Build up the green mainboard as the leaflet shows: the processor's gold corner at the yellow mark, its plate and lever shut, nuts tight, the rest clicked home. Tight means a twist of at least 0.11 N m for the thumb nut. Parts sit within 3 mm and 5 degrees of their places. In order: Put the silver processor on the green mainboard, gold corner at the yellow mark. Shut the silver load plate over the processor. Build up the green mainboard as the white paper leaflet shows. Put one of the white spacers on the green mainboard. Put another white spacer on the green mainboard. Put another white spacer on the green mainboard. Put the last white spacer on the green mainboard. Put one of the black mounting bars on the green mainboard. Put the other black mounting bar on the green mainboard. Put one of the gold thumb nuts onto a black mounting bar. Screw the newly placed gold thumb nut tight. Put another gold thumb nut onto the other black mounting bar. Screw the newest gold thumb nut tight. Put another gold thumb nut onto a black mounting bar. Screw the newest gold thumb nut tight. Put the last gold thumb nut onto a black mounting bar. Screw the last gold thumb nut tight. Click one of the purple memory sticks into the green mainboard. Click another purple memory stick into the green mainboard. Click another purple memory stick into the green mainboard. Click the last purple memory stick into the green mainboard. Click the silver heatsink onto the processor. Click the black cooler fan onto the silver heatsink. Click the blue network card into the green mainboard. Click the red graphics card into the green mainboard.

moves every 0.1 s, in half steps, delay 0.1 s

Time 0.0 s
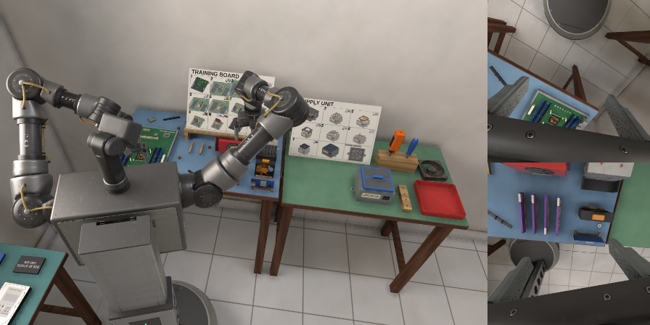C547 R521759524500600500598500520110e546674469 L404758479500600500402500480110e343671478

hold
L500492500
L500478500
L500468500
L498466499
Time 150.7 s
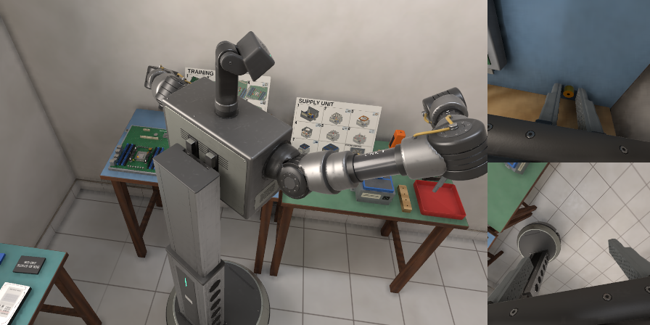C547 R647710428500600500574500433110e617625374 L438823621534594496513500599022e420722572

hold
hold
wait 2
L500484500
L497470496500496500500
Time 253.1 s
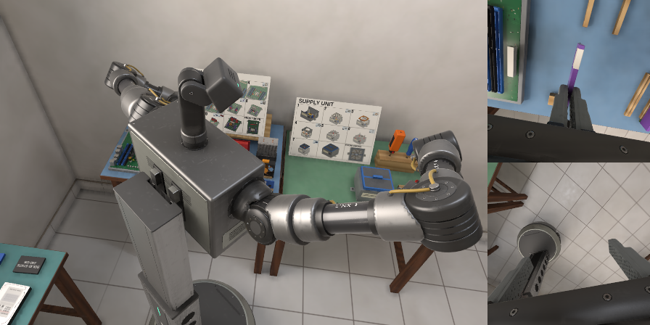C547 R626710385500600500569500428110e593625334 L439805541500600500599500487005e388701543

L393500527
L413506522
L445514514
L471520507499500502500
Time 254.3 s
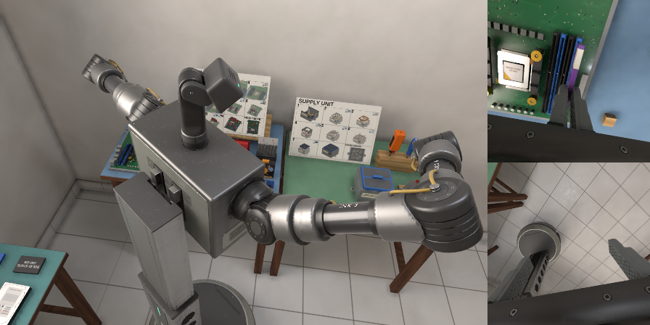C547 R626710385500600500569500428110e593625334 L413810548500600500599500487005e376692536

hold
L500506500
L500506500
L500506500
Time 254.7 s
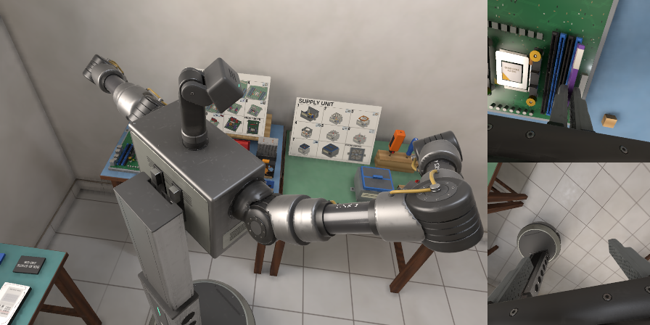C547 R626710385500600500569500428110e593625334 L413811548500600500599500487005e377692536

L500506500
L500508500
L500508500
L498510499
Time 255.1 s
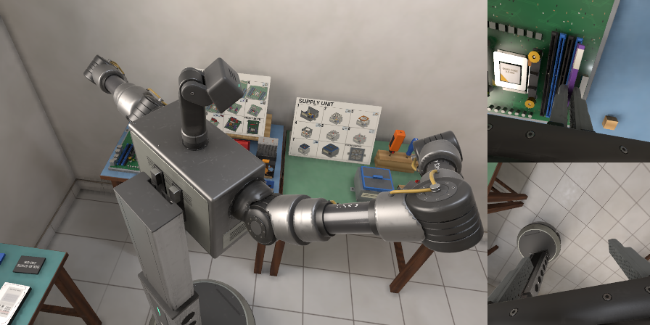C547 R626710385500600500569500428110e593625334 L413812548500600500599500487005e377693536

L498512499
L500514500
L500516500
L500518500
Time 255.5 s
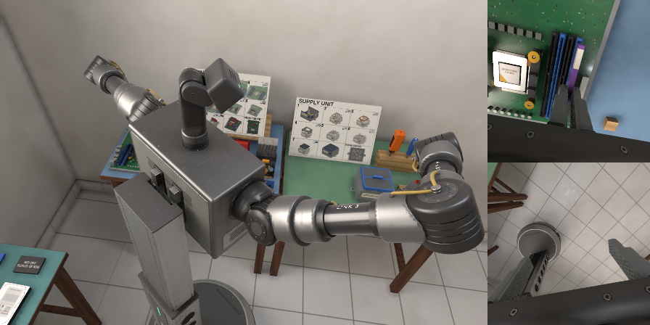C547 R626710385500600500569501428110e593625334 L413813548500600501599500487005e377693537

L500520500
hold
hold
L500506500
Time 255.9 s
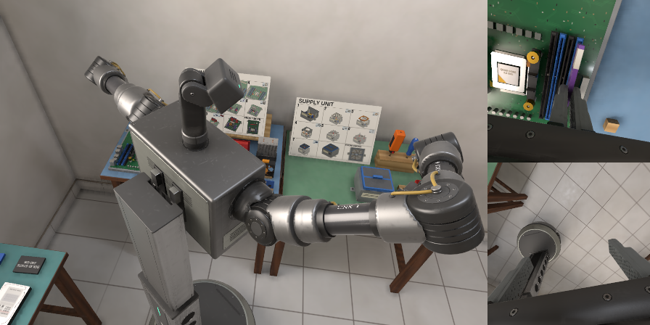C547 R626710385500600500569501428110e593625334 L413814548500600500599500487005e378694537

L500500500
L500498500
hold
hold
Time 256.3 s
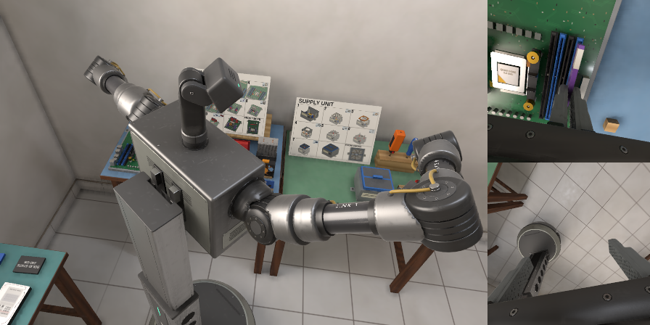C547 R626710386500600500569500428110e593625334 L413814548500600500599500487005e377694537

hold
hold
L500498500500500500510
L500498500500500500508
hold
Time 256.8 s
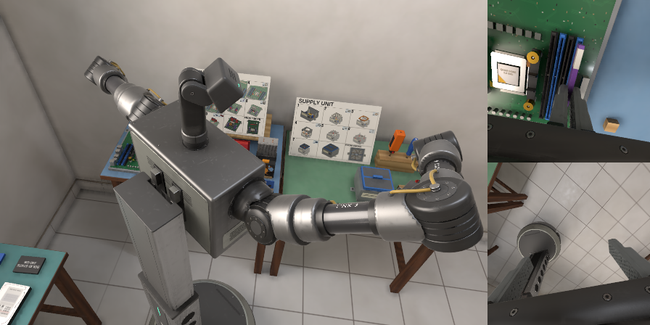C547 R626710385500600500569500428110e593625334 L413814548500600500599500487005e377694537

hold
L500496500
L500486500
L503474499
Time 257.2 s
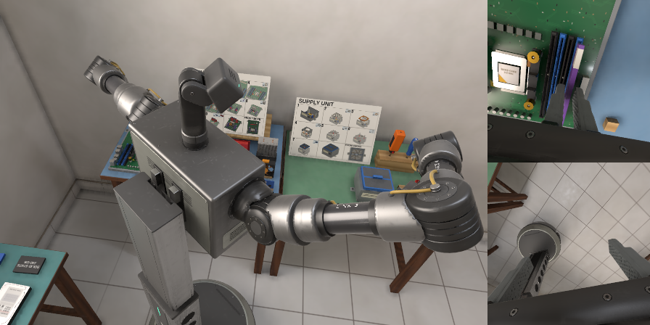C547 R626710385500600500569500428110e593625334 L413813548500600500599500487013e377694537

L521470495
L545472488
L578480481
L601486477500500500505
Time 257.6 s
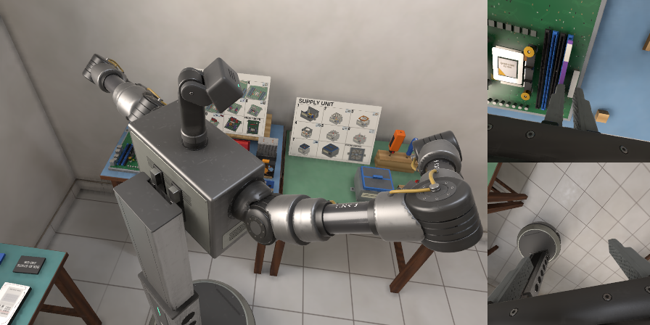C547 R626710385500600500569500428110e593625334 L418807547500600500599500487013e377692537

L616492474
L621496474
L622500472e595558539
L619500473
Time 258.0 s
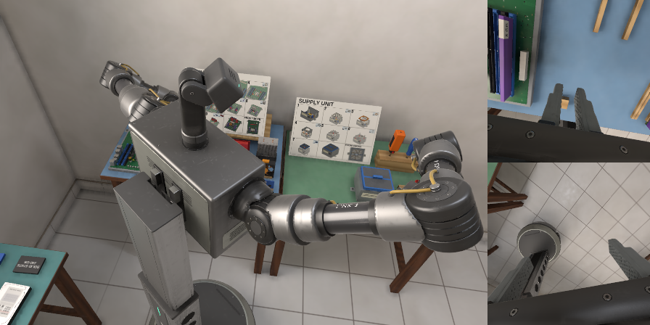C547 R626710385500600500569500428110e593625334 L442805541500600500599500487018e390703543

L622500472
L619502473
L617504472e624524523
L610506473e627502521
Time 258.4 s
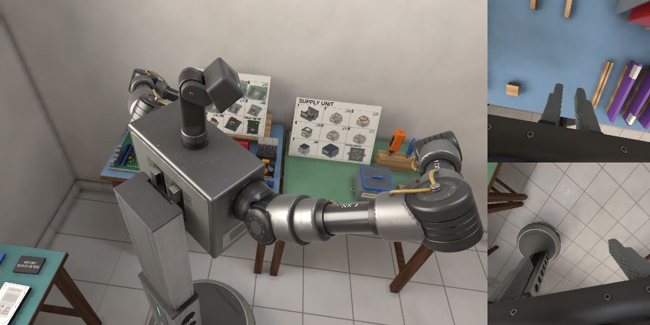C547 R626710385500600500569500428110e593625334 L471806535500600500599500487018e421715551

L592508481e605502511
L569512485e580504502
L545516488e556500501
L526516494e533502497
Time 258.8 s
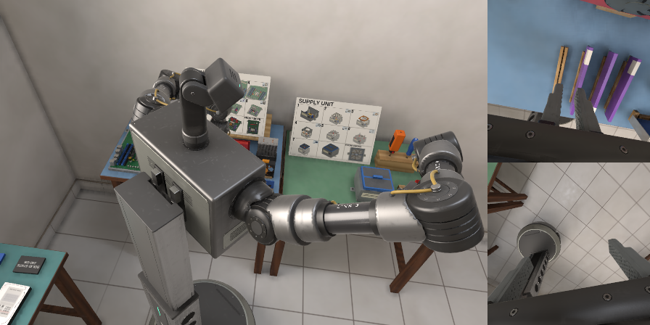C547 R627710385499600500569500428110e593625334 L488808531500600500599500487018e437715553

L511516497e515506497
L503514499
L500510500
L500506500
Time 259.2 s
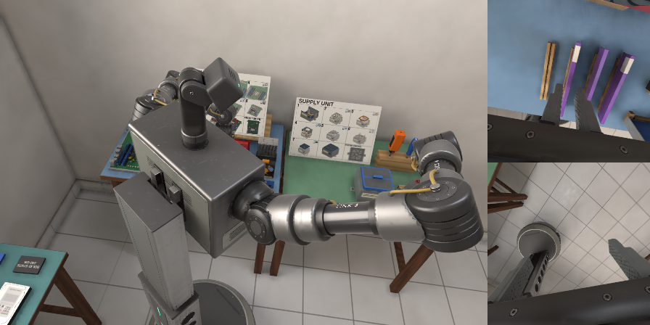C547 R626710385500600500569500428110e593625334 L492811530500600500599500487018e442716552

hold
L498500499
hold
hold
L498510499500498500500
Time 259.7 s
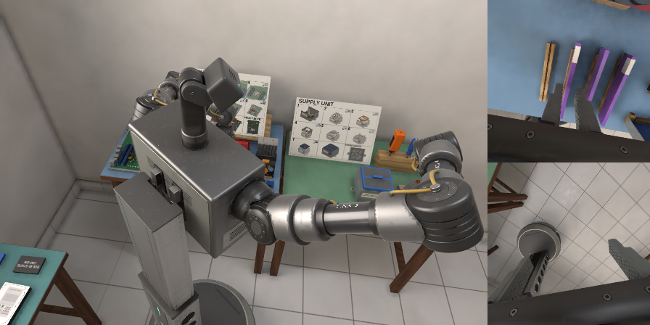C547 R626710385500600500569500428110e593625334 L492812530500600500599500487018e442717552

L498522499500496500500
L501526498
L500522500
L500518500
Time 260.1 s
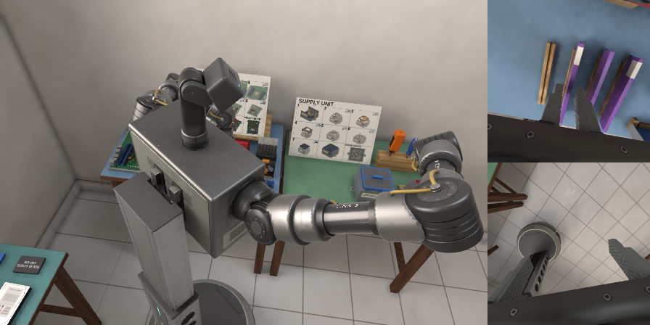C547 R626710385500600500569500428110e593625334 L492815530500600500599500489018e442719551

L500514500
hold
L500502500
L500502500498500499482
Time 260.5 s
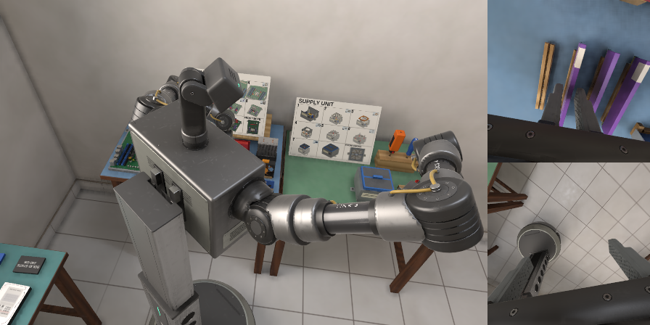C547 R626710385500600500569500428110e593625334 L492818530500600500599500489018e442721550

hold
hold
hold
hold
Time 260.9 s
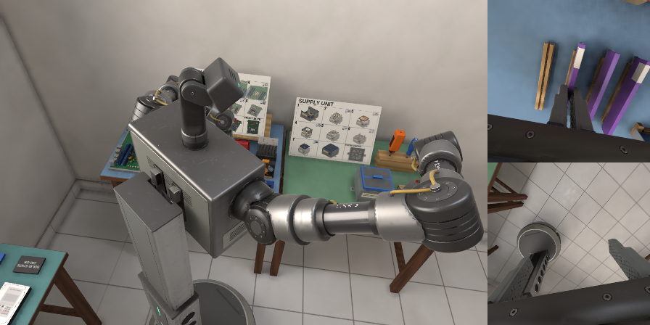C547 R626710385500600500569500428110e593625334 L492819530500600499599500489006e442721550

hold
L500484500
L497468501
L485460503
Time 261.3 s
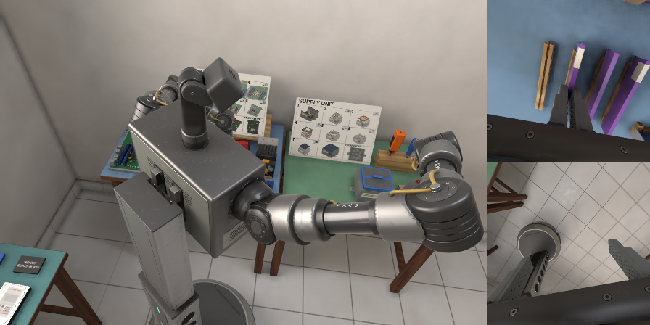C547 R626710385500600500569500428110e593625334 L492818530500600499599500489006e442720551

L467462507
L433466514
L405470522
L387478524
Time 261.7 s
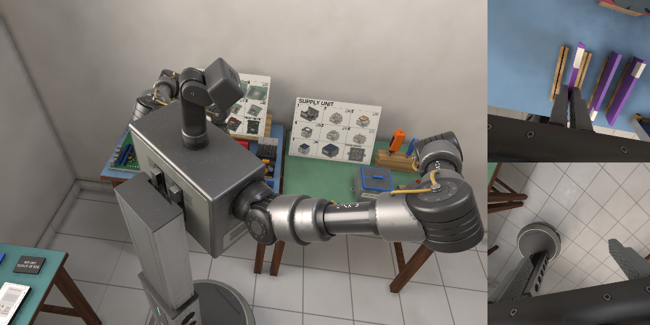C547 R627710385499600500569501428110e593625334 L484809531500600500599500489005e433714553

L382482525
L379482526
L379482526
L379484526
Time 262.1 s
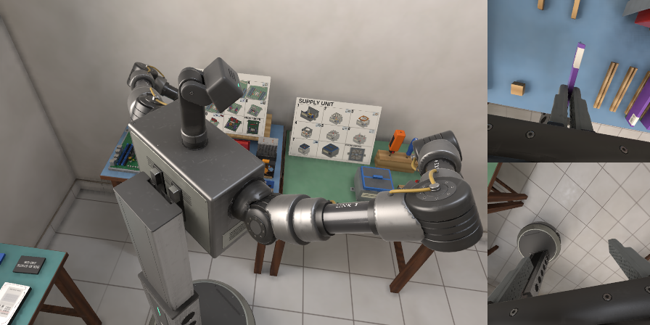C547 R626710385500600500569500428110e593625334 L455804538500600500599500489005e400703548

L380486524500502500500
L377486527
L378486528
L385492525
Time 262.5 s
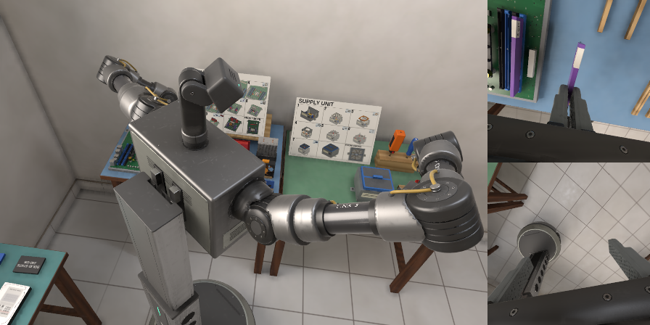C547 R626710385500600500569501428110e593625334 L432802543500600500599500488005e383694541

L397500522
L424514518502500501500
L448528513
L473534508
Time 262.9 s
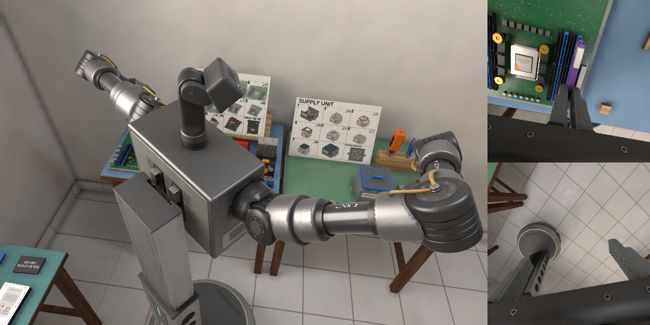C547 R626710385500600500569500428110e593625334 L410802547500600500599500488005e372686533

L491532504
L500524500
L501516498
L501510498
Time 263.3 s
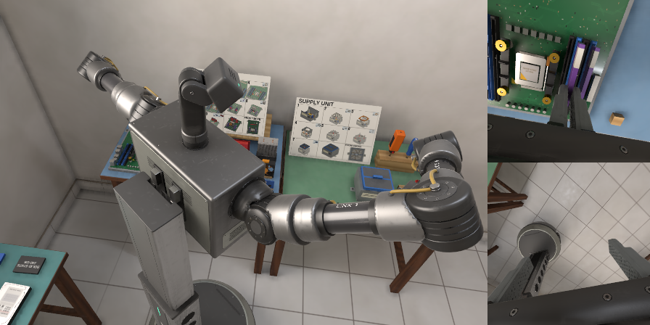C547 R626710386500600500569500428110e593625334 L407809549500600500599500488005e374688534

hold
L500502500
hold
hold
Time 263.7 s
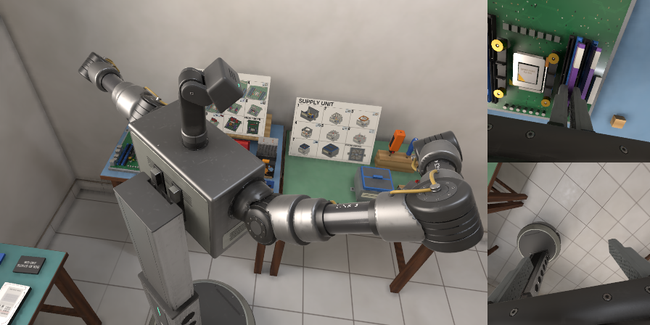C547 R626710385500600500569500428110e593625334 L407810548500600500599500488005e374689534

hold
L499502497
hold
L500504500
L502508501
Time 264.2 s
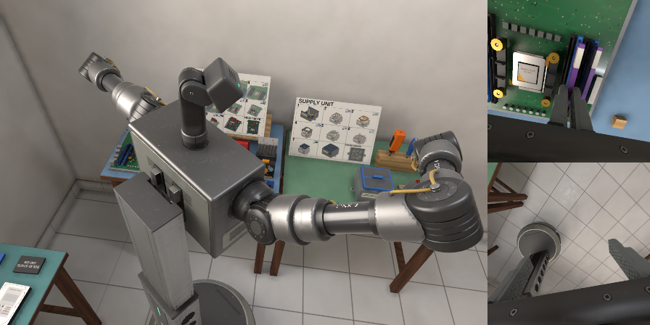C547 R626710385500600500569500428110e593625334 L407811548500600500599500488005e374689535

L500508500
L500508500
L500508500
L500508500
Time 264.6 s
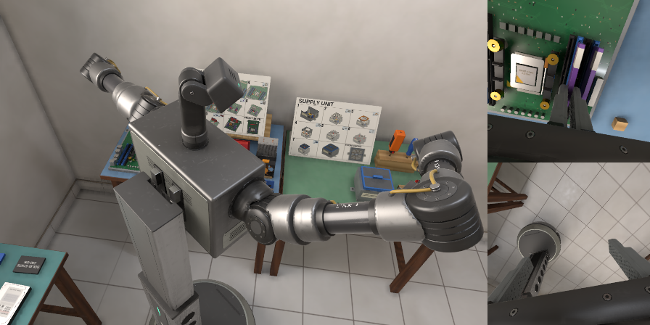C547 R626710385500600500569500428110e593625334 L407812548500600500599500488005e375690535

L500510500
L498512499
L498514499
L498516499
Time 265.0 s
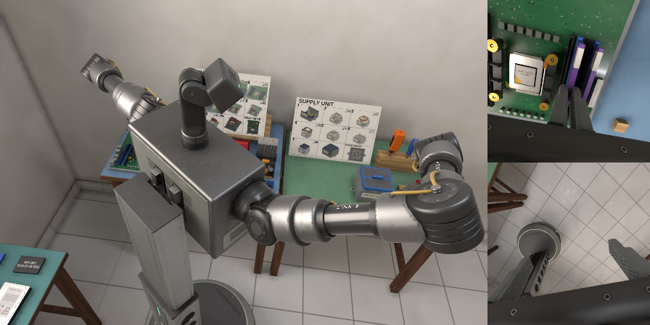C547 R626710385500600500569501428110e593625334 L407813548500600501599500488005e375691535

L498518499
L498518499
hold
L498514499
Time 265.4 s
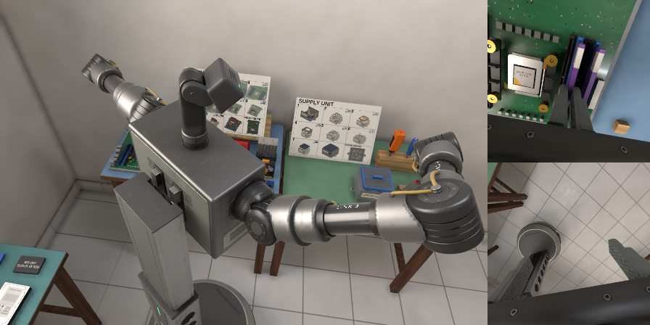C547 R626710385500600500569501428110e593625334 L407814548500600500599500488005e376692536

L498508499
L498502499
L498500499
hold
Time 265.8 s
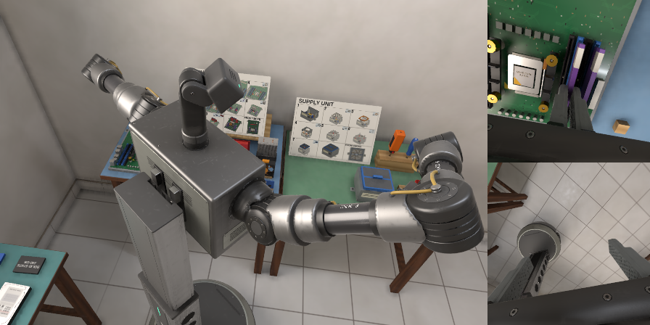C547 R626710385500600500569500428110e593625334 L407814548500600500599500488005e376691536

hold
L498498499
L498498499499500502510
L498498499500500500508
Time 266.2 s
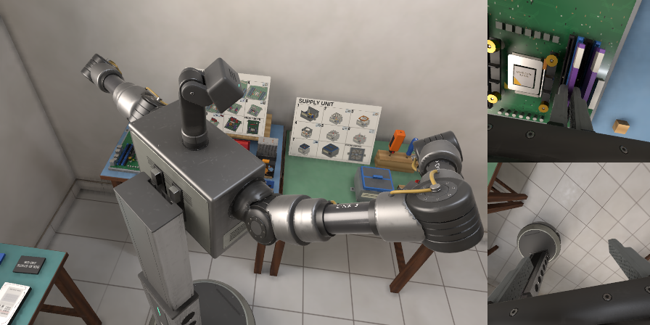C547 R626710385500600500569500428110e593625334 L407814548500600500599500488005e376691536

hold
L501498498
L503496499
L502486501
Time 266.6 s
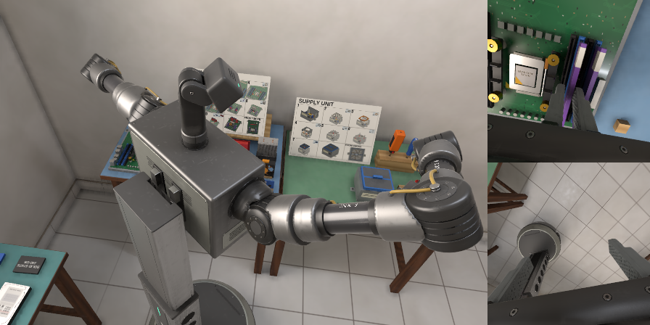C547 R626710385500600500569500428110e593625334 L407813548500600500599500488013e375691535

L504474500
L522470496
L546472491500500500505
L579478483
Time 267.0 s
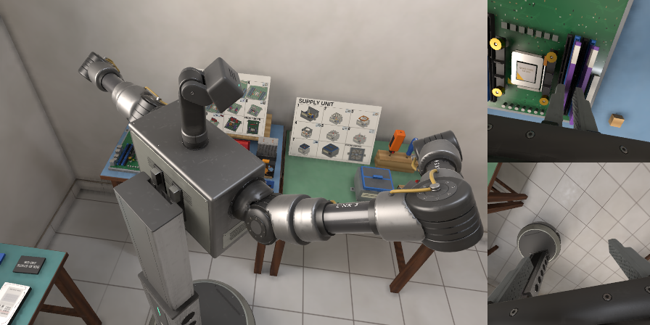C547 R626710385500600500569500428110e593625334 L410808548500600500599500488013e375689535

L605486477
L621492477e567540545
L623498477
L623498477
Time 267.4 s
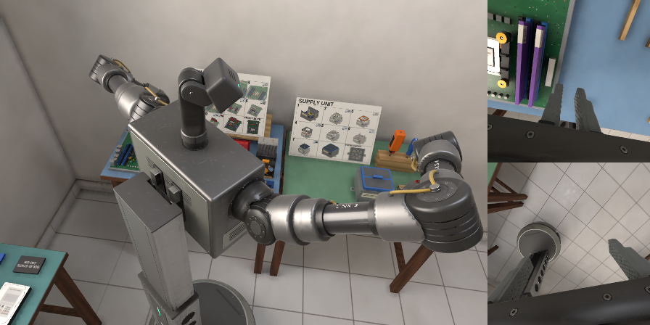C547 R626710385500600500569500428110e593625334 L430805543500600500599500488018e383695541

L620500471
L621498474
L621500474
L625502474
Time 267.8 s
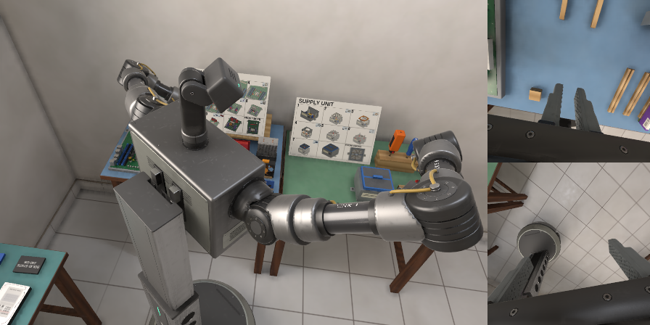C547 R626710385500600500569500428110e593625334 L460805537500600500599500488018e411707552

L623502473e629526517
L618504475
L613506476500502500500
L595510478
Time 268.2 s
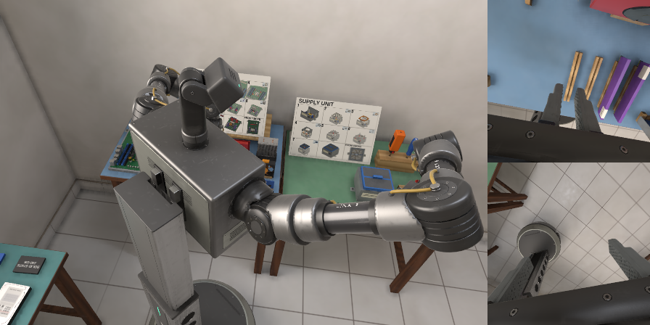C547 R626710385500600500569500428110e593625334 L483806533500600500599500488018e432711554

L575512483
L549514490
L530516495
L513518498
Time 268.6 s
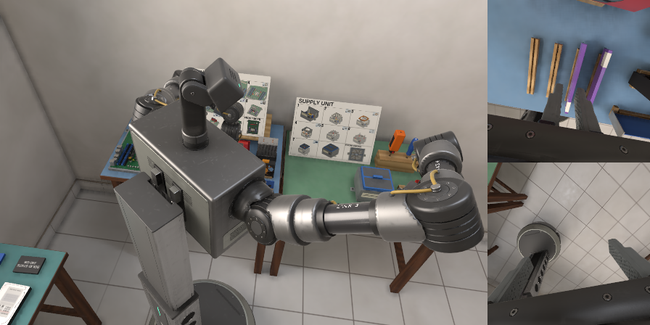C547 R626710385500600500569500428110e593625334 L500808529500600500599500487018e449715552

L503516499
L498510499
L498506499
hold
